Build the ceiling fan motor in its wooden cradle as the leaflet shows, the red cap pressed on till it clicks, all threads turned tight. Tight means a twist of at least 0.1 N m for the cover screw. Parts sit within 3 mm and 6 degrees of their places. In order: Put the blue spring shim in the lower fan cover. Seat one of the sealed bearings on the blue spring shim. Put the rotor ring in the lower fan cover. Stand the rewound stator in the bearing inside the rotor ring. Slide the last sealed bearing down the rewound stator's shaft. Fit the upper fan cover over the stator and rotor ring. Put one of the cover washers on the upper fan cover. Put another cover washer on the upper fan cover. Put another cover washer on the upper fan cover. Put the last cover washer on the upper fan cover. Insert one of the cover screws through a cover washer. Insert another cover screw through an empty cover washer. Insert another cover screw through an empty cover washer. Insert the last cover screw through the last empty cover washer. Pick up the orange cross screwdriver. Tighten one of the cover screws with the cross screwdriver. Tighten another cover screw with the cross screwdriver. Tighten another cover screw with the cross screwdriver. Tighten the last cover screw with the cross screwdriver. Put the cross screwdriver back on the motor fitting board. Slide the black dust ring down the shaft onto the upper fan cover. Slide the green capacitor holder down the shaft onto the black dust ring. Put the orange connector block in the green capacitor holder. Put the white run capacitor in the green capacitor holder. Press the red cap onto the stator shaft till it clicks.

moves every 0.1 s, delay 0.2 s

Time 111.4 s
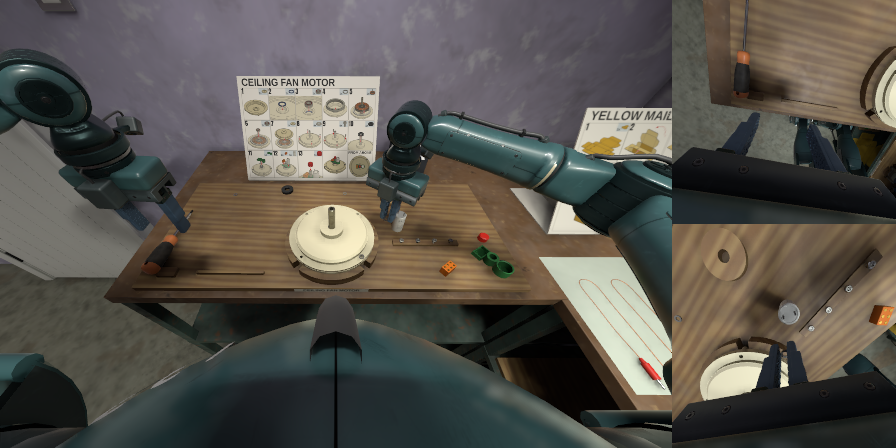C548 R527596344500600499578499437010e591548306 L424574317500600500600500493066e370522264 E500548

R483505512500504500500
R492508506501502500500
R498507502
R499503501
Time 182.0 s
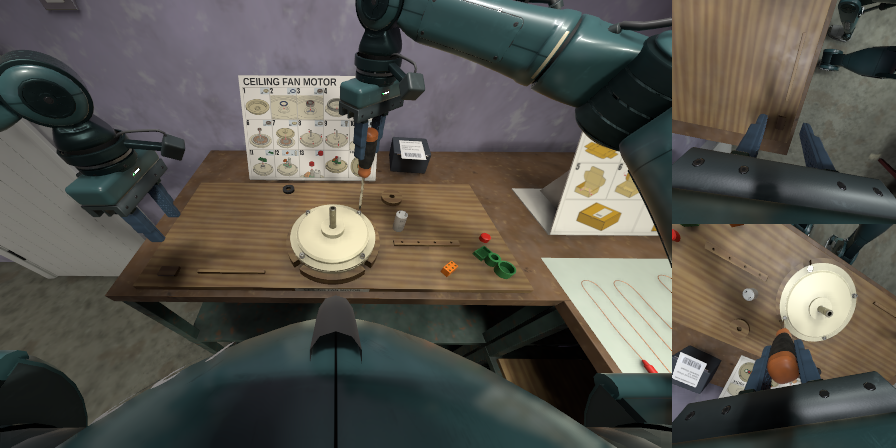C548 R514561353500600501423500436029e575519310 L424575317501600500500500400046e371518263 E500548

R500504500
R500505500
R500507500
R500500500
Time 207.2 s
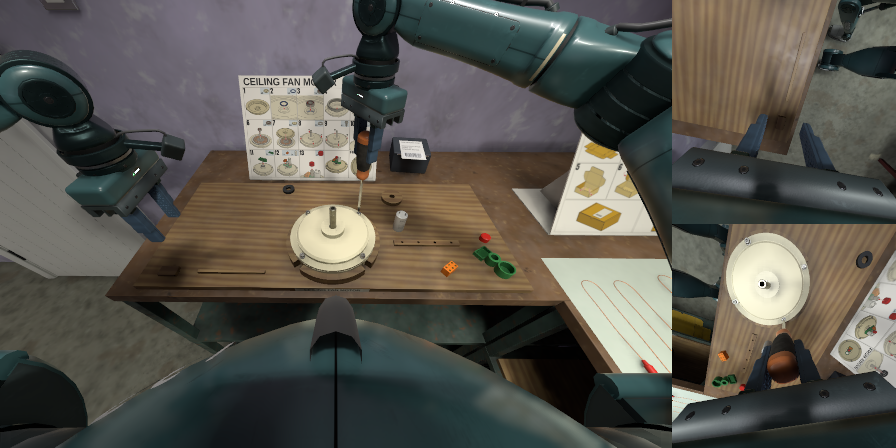C548 R514562352500600501435500576029e575519310 L424575317501600500500500400046e371518263 E500548

R500500500501441500500e500503501
R501500501501441500500
R500499501501441500500
R500500500500445500500e499503501
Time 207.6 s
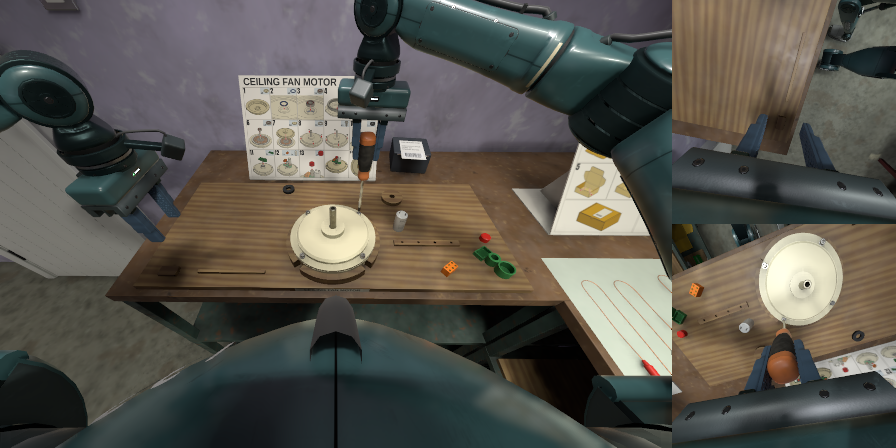C548 R514562352500600501400500499029e576521310 L424575317501600500500500400046e371518263 E500548

R500500500500465500500
R500500500500487500500
hold
hold
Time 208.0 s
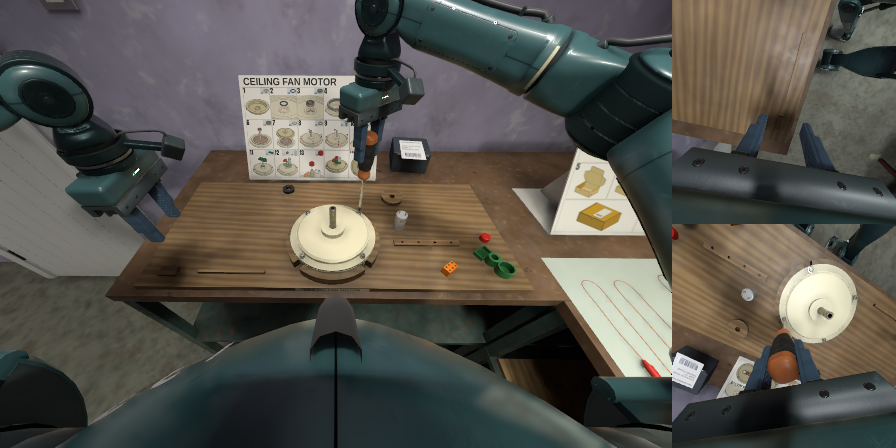C548 R514562352500600501426500432029e576522311 L424575317501600500500500400046e371518263 E500548

R500506500
R500510500500504500500
R500508500500524500500
R500505500500547500500e500498500
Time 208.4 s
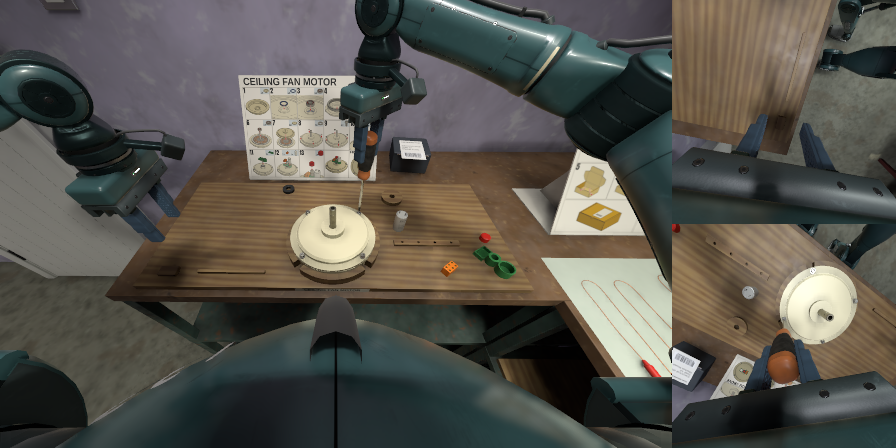C548 R514563352499600501428500431029e576523311 L424575317501600500500500400046e371518263 E500548

R500505501500558500500e501496499
R500505501499559500500e499497500
R499505501499559500500e499498500
R499505500500560500500e499498500
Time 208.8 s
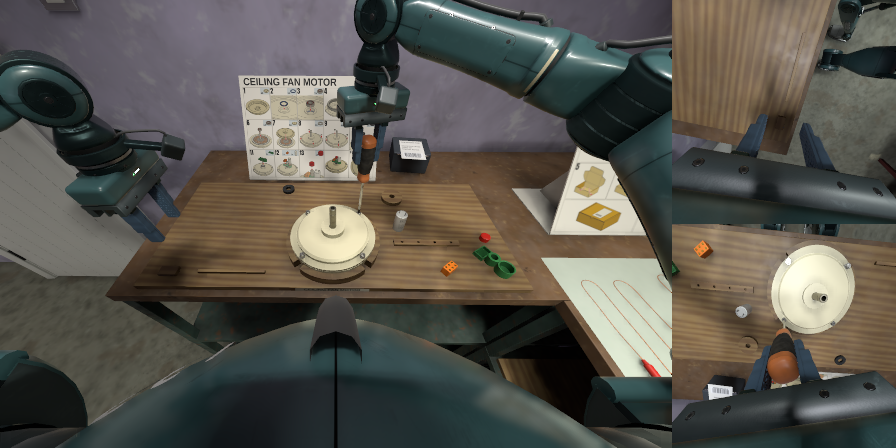C548 R514564352500600501402500481029e576522311 L424575317501600500500500400046e371518264 E500548

R499505500500560500500e499498500
R499505501499560500500e498497500
R499505501499560500500
R499505500500560500500
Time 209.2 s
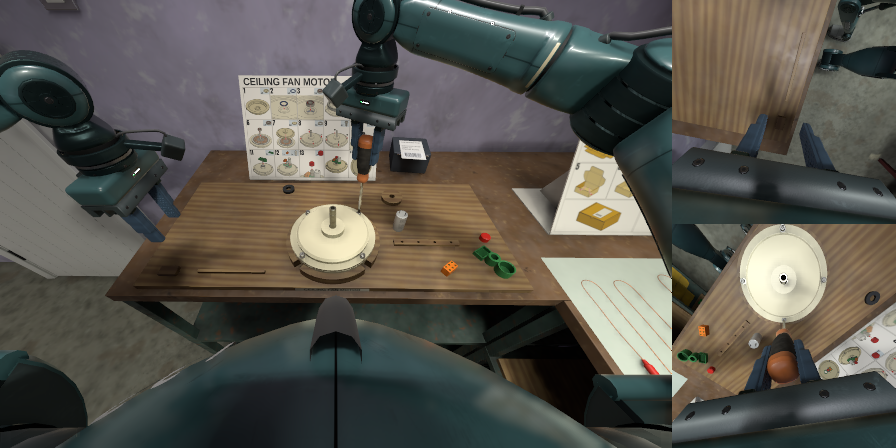C548 R514564352501600501422500563029e575520311 L424575317501600500500500400046e371518264 E500548

R499505500500560501500
R499505501500560501500e501497499
R499505501499560501500e501494498
R499505501499560501500
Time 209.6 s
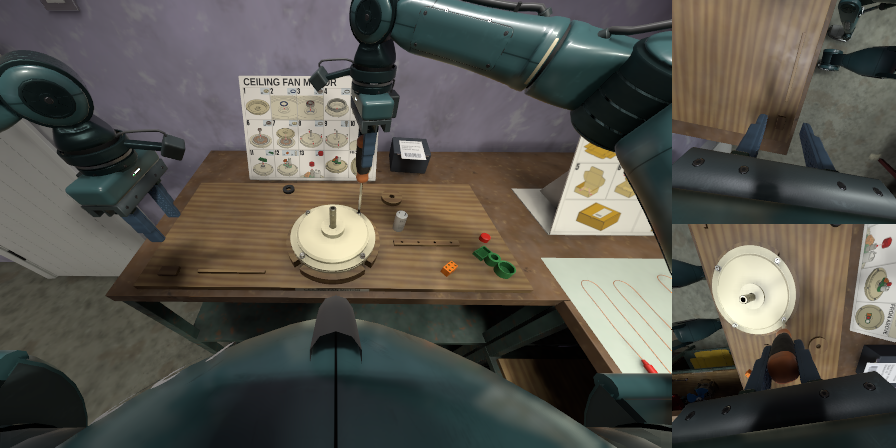C548 R514564352502600500499500600029e575519311 L424575317501600500500500400046e371518264 E500548

R499505501500559501500
R499504501500559501500
R499504501500560501500e502495498
R499504501500560501500e502493497
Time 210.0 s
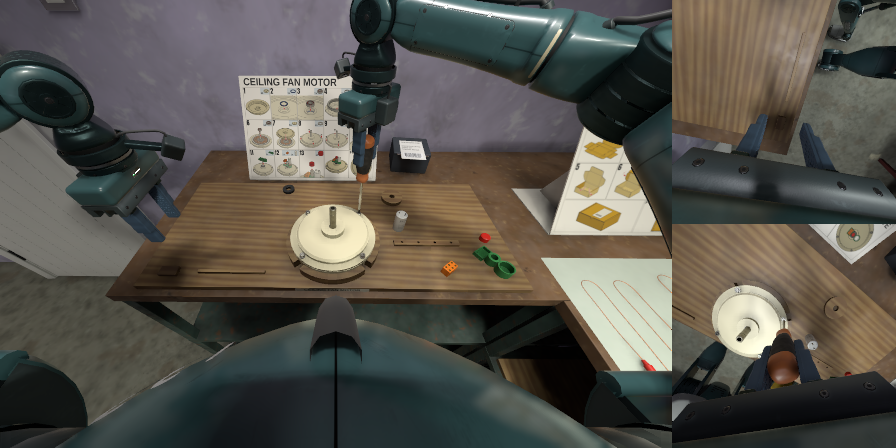C548 R514564352502600499576499565029e574517310 L424575317501600500500500400046e371518264 E500548

R499504501500561501500e502495498
R500500501500495500500e500500500
hold
hold
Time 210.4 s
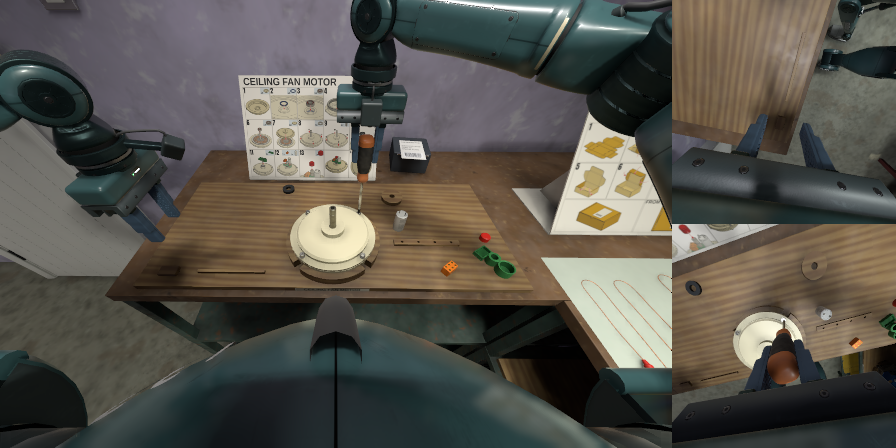C548 R514564352501600499599499484029e574514309 L424575317501600500500500400046e371518264 E500548

hold
hold
R500493500
R500487499500496500500
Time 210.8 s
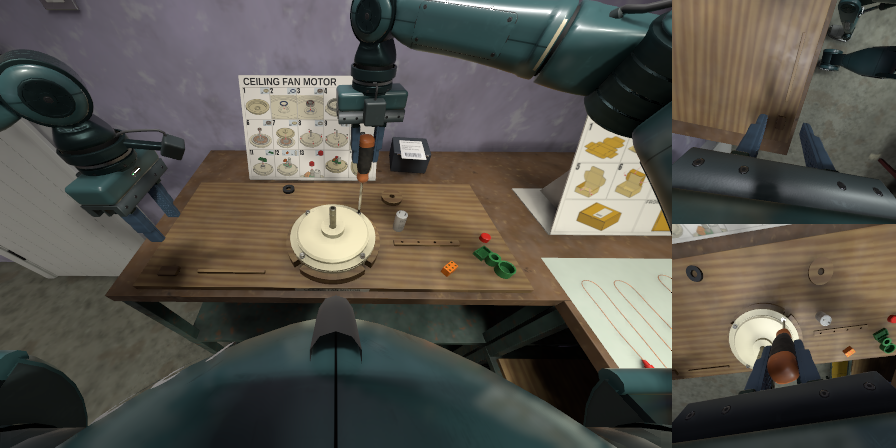C548 R514564352501600499600499509029e574515309 L424575317501600500500500400046e371518263 E500548

R500484497501477500500
R501485492501456500500
R501492487501447500500e507499498
R501498484500446500500e509501498
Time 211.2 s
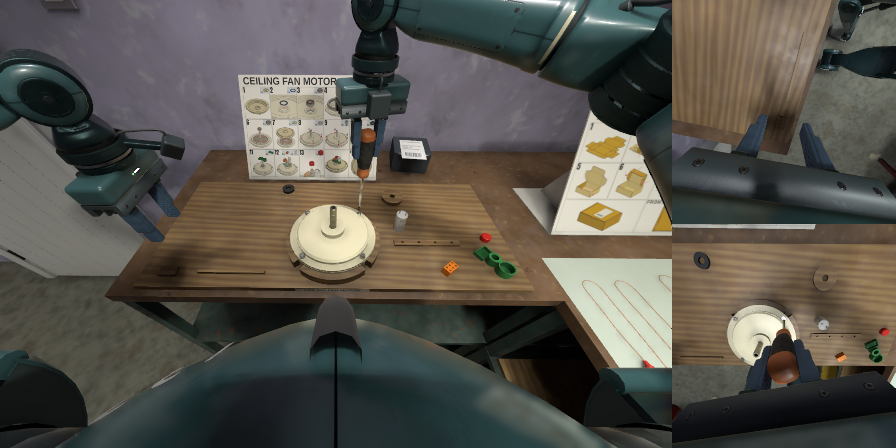C548 R514560352501600500595499532029e574514309 L424575317501600500500500400046e371518263 E500548

R500498480500446500500e510502498
R500498476500446500500e511504498
R501498474500446500500e512504497
R502499474500446500500e512505497
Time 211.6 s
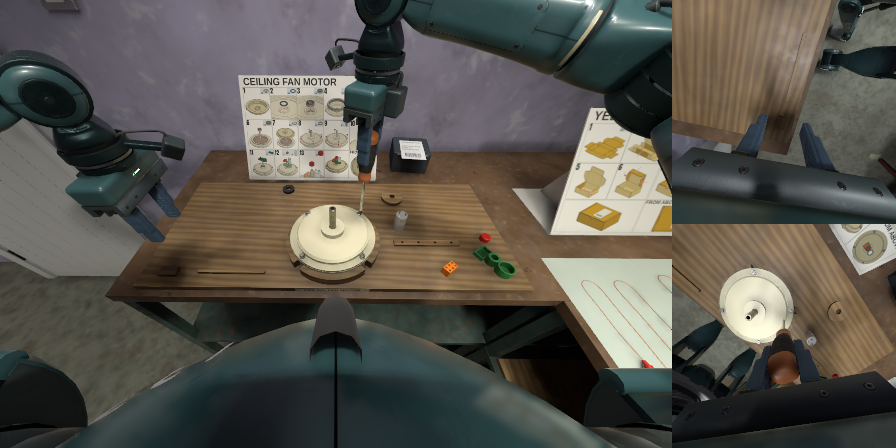C548 R514559344501600501543499590029e578515308 L424575317501600500500500400046e371519263 E500548

R501500473500446500500e510506498
R501501473500446500500e508506499
R501502475500446500500e507506499
R501502477500446499500e505507500
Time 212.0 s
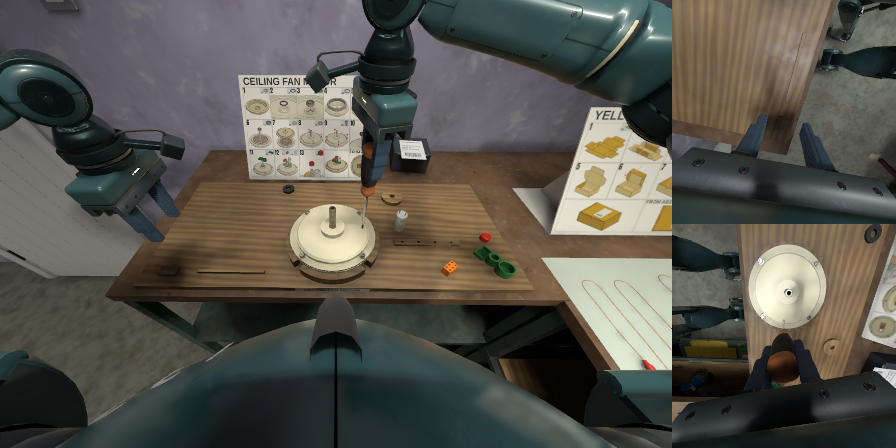C548 R514558332500600501464499593029e583516307 L424575317501600500500500400046e371518263 E500548

R500503480500446499500e503509501
R500504484500446500500e502509501
R500504489499447500500e504499498
R500503492499446500500e503497498
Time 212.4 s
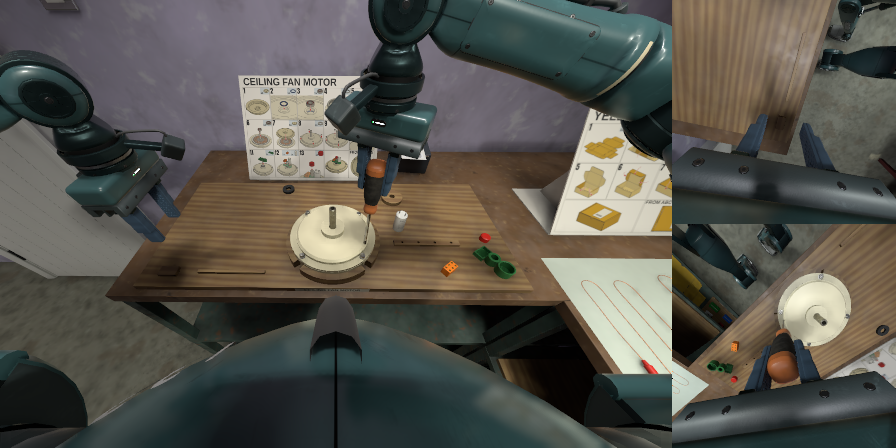C548 R514559323500600501408500538029e586520307 L424575317501600500500500400046e371518263 E500548

R499502496500446500500e499503501
R499501499501450500500e499507502
R500500501500468500500
R500500500500488500500
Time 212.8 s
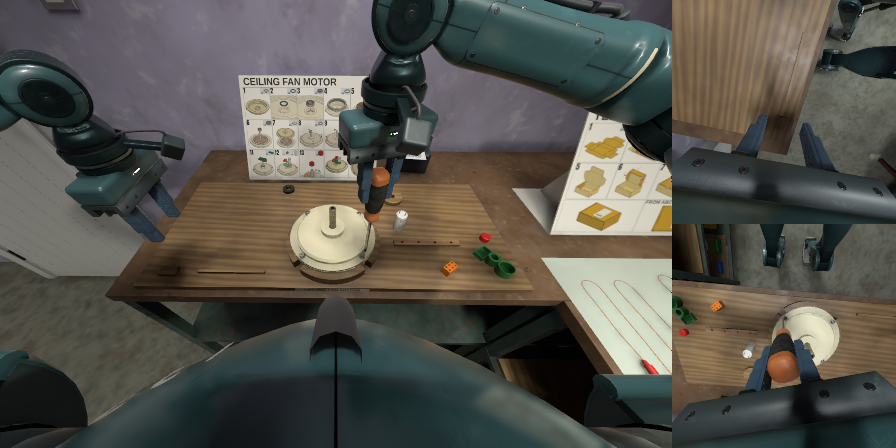C548 R514561320500600500408500461029e587521306 L424575317501600500500500400046e371518263 E500548

hold
hold
hold
R498501500500476499500
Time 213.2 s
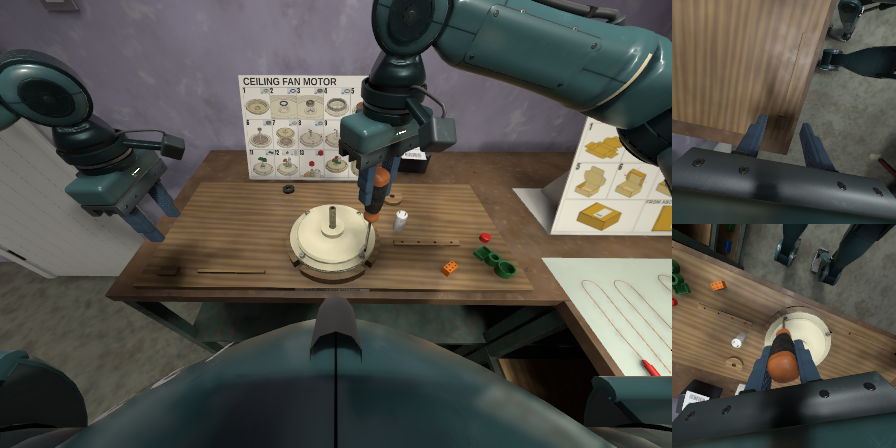C548 R514561320500600501417500444029e587522307 L424575317501600500500500400046e371518263 E500548

R496503499500455499500
R497507499500467500500e498506502
R499509500500492500500
R500506500500522500500
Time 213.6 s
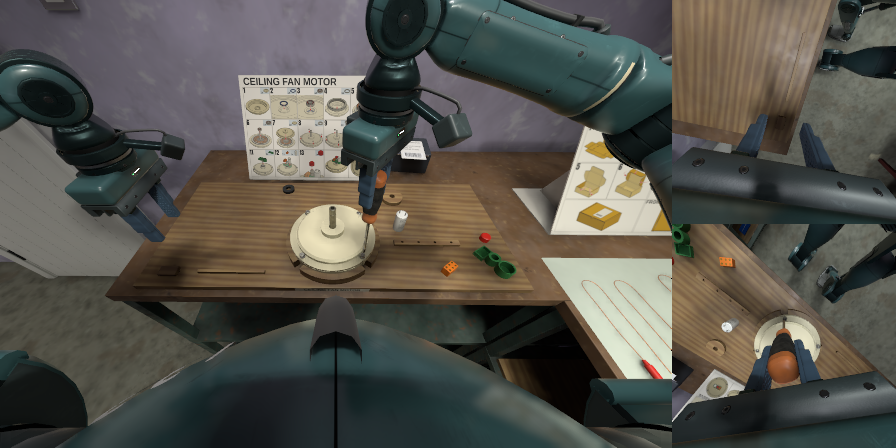C548 R513562320501600500445501416029e585524308 L424575317501600500500500400046e371518263 E500548

R500504501501545500500
R500504501501556500500
R500504501500559500500e503491497
R500504501500559500500
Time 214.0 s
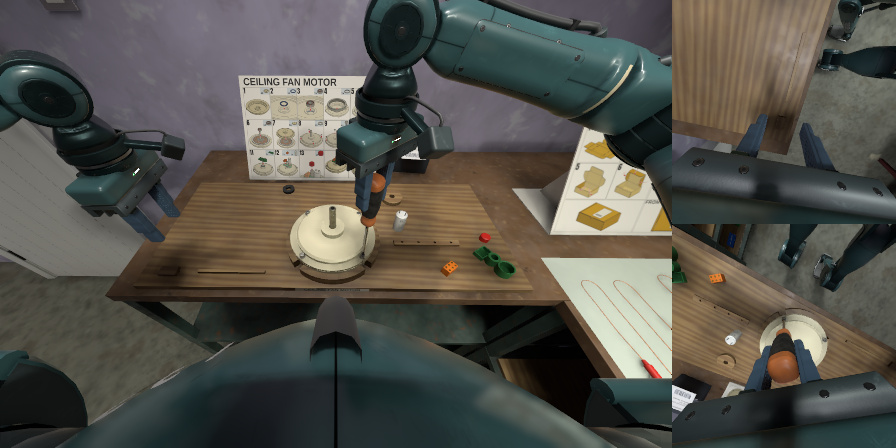C548 R513563320501600500417501444029e586524308 L424575317501600500500500400046e371518264 E500548

R500504501500559500500
R500504500500559500500
R500504500500559500500e502491497
R500504500500559501500e502489496
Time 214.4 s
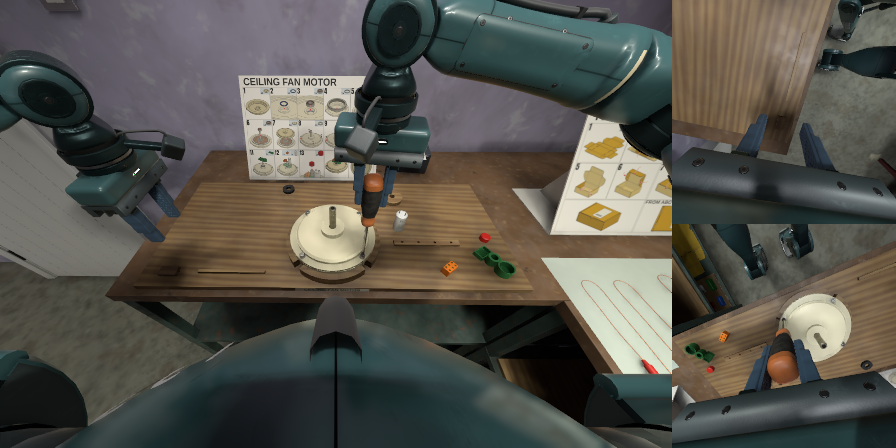C548 R513563320501600500403501526029e586520307 L424575317501600500500500400046e371518264 E500548

R499504500500559501500e502490496
R499504501500558501500
R499504501500559501500
R499504501500559501500
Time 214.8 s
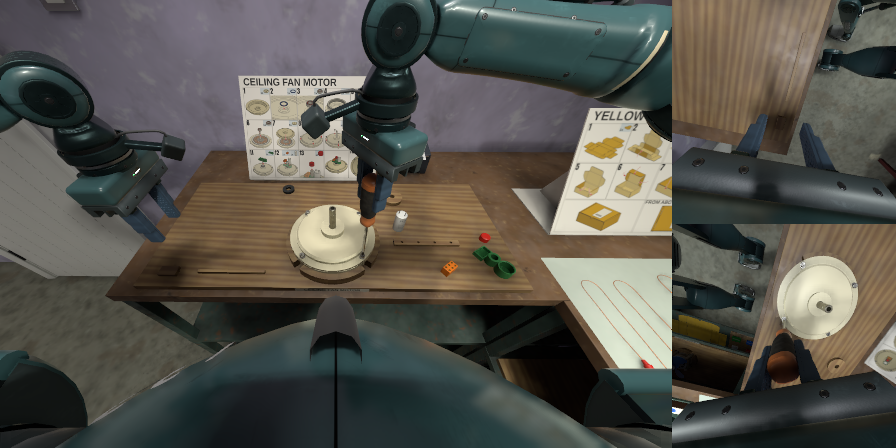C548 R513563320501600500457501590029e586515305 L424575317501600500500500400046e371518264 E500548

R499504500501559501500e501490496
R499504500501559501500e501488495
R499504501501559501500e501489495
R499504501500559501500e501490495
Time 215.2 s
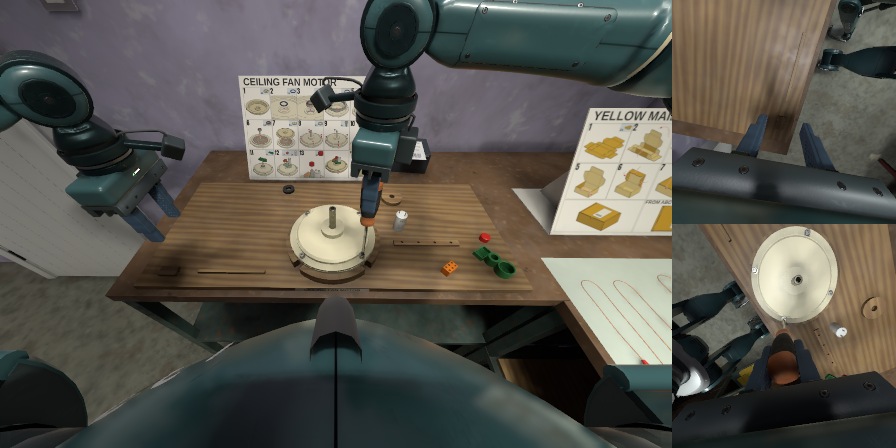C548 R513563319502600500539500592029e586512304 L424575317501600500500500400046e371519264 E500548

R499504501501559502500e500490495
R499504501501559501500e501490495
R498504501501559501500e500488494
R498504502501559501500e499488494
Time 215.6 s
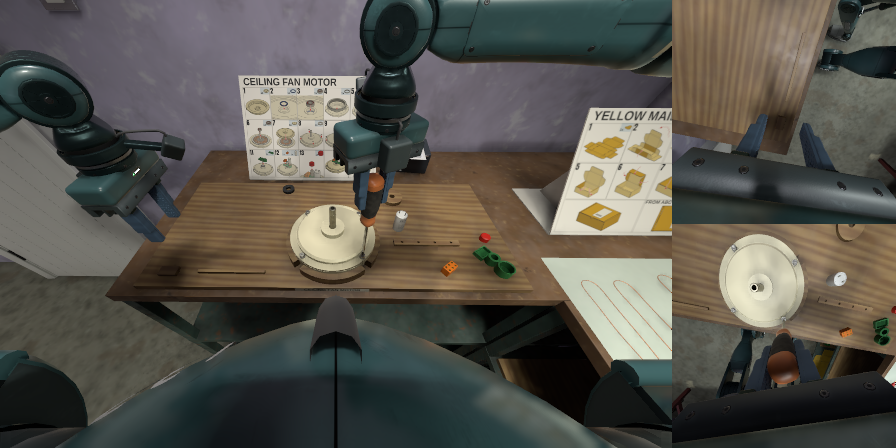C548 R513563319501600499595499530029e586506302 L424575317501600500500500400046e371519264 E500548

R499504501501559501500e498488494
R499504501501559502500e499487493
R499504501501559501500e498486492
R499504501501559501500e497486492
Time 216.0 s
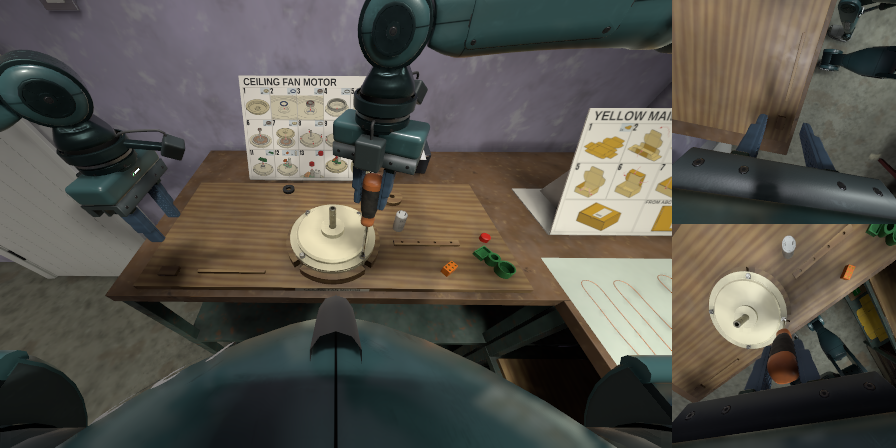C548 R513563319501600499585499448029e585501300 L424575317501600500500500400046e371518264 E500548

R499504501501555501500e497487493
R499504501501535501500
R499504501501514501500
hold
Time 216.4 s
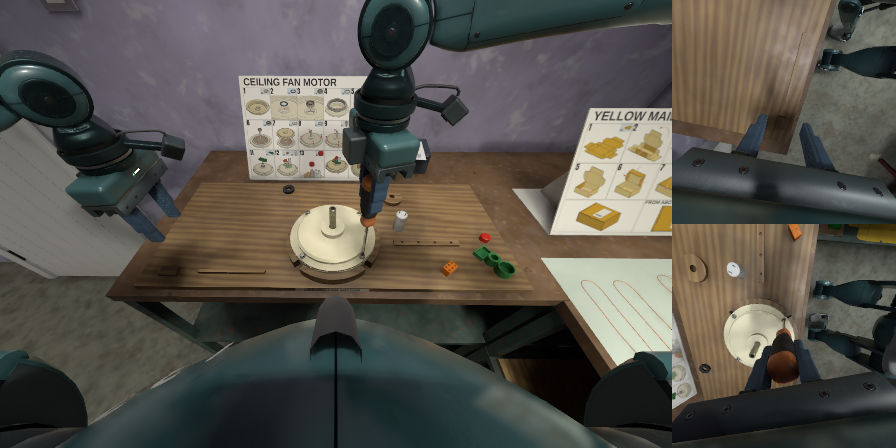C548 R513563320501600500522499403029e583495296 L424575317501600500500500400046e371519264 E500548

hold
R499498501
R499493501501497501500
R500493501501477501500
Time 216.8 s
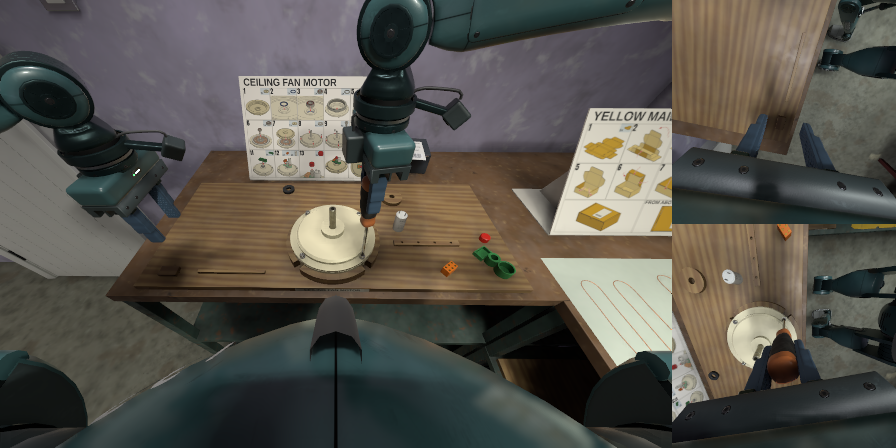C548 R513563320501600500517500401029e583494296 L424575317501600500500500400046e371519264 E500548

R501496500500455500500
R501500500500445500500e504514507
R500500500500443500500
R500500500500443500500
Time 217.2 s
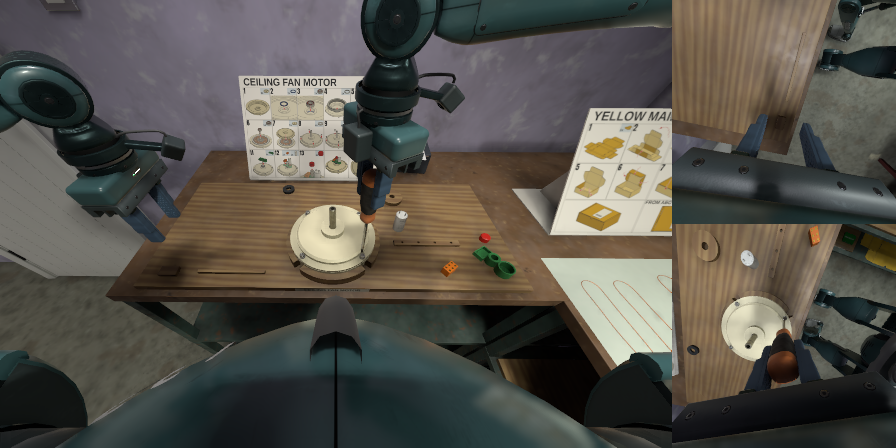C548 R513561320500600500558500419029e584496297 L424575317501600500500500400046e371518263 E500548

R500500500500443499500e502513507
R500500500500443499500
R500499500500442500500
R501500500500443500500e502512505
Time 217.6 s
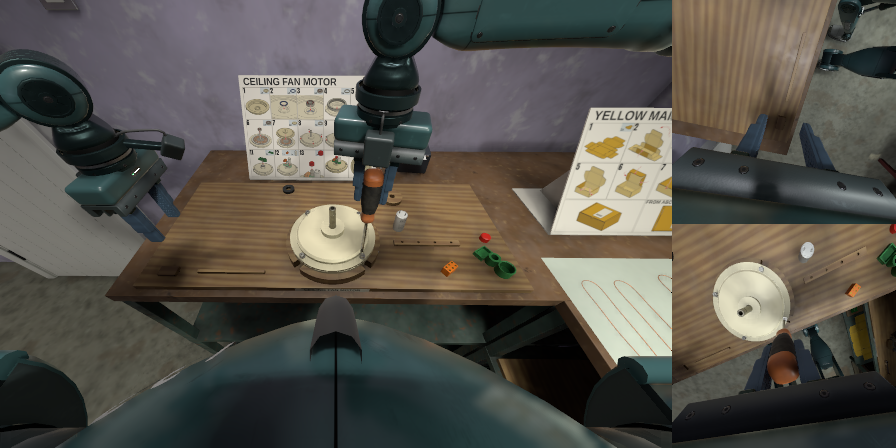C548 R513561320500600500599500490029e586502300 L424575317501600500500500400046e371518263 E500548

R501500500500443500500
R500500500500443500500
R500500500500443500500e500511505
R500501500501443500500
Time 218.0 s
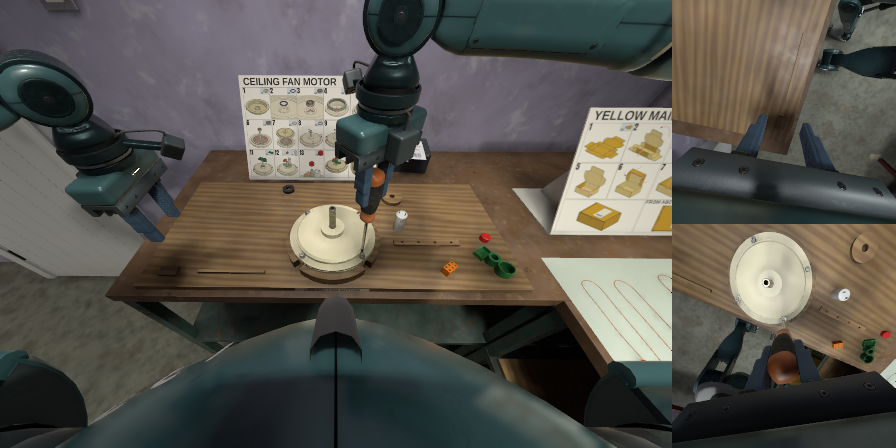C548 R513561320500600500573500569029e586508302 L424575317501600500500500400046e371518263 E500548

R500500500501442500500e499510504
R500500500500443500500
R500500500500443499500e500508503
R500500500500442500500
